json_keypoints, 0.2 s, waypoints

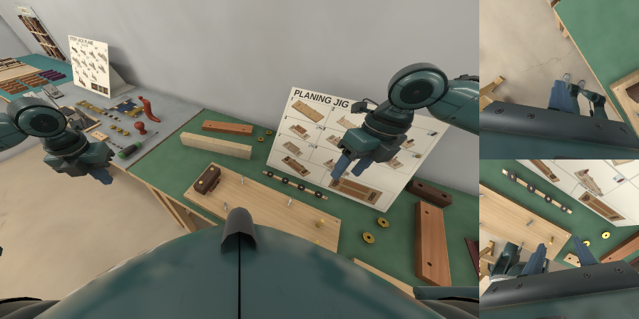R 348 -270 188, -10 6 -99, 23 -97 -9, 54. L 366 380 131, 0 1 -100, 18 -98 -1, 0. Base. Head 0 49. Camera 107 0 512, 66 0 -75, 0 -100 0
{"right": {"points": [359.5, -278.2, 307.1, 339.5, -234.7, 191.0, 356.4, -306.1, 184.7]}, "left": {"points": [365.2, 378.0, 250.8, 367.4, 369.8, 130.6, 363.8, 389.4, 130.9]}, "base": [0.0, 0.0, 0.000], "head": [-0.001, 0.851]}

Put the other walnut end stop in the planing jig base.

{"right": {"points": [355.0, -330.9, 307.3, 332.6, -289.7, 190.9, 357.0, -358.9, 184.9]}, "left": {"points": [365.0, 378.1, 251.0, 367.3, 370.0, 130.8, 363.7, 389.6, 131.1]}}
